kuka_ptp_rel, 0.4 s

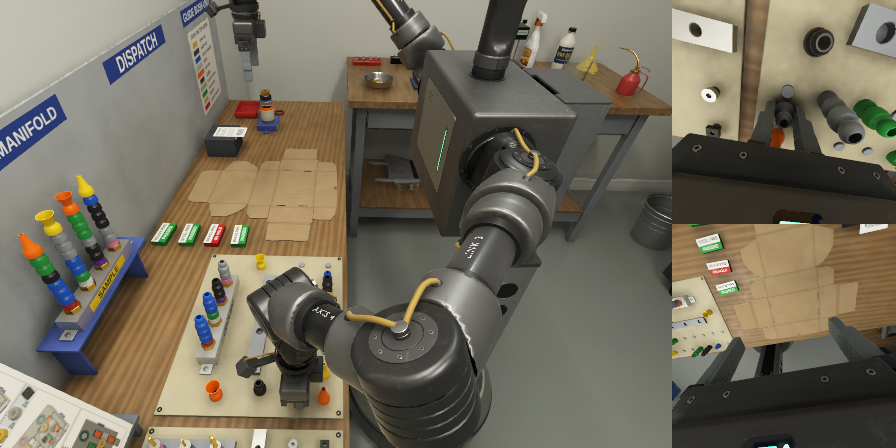R joints 141 20 -136 81 -78 50 136, 556 -288 395, 0 0 -100, 0 -100 0, 110. L joints 97 58 -122 115 -65 -7 -38, 421 401 16, 0 0 -100, -5 -100 0, 24. Torso joints 755. Base. Camera 379 734 726, -4 -76 -65, -100 4 2

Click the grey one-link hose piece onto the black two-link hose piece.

R: PTP_REL {A1 0.03, A2 -0.28, A3 -0.35, A4 -0.58, A5 -0.13, A6 0.40, A7 -0.54}
L: PTP_REL {A1 9.57, A2 -0.69, A3 2.65, A4 3.60, A5 -7.59, A6 8.08, A7 4.72}
L: GRIP(15.8)
SET_torso({t1 -2.0})
